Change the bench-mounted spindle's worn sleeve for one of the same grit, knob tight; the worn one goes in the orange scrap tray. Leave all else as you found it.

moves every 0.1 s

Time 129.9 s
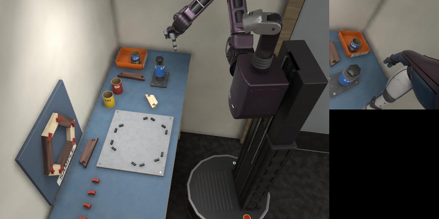C550 R505721541500600500466500594081t513490603i520589604m505590606r492534555l482533550e568645545

hold
hold
hold
hold
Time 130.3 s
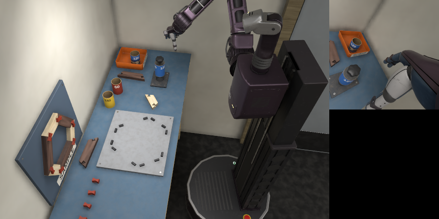C550 R505721541500600500466500594081t513490603i520589604m505590606r492534555l482533550e568645545

hold
hold
hold
hold
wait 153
done
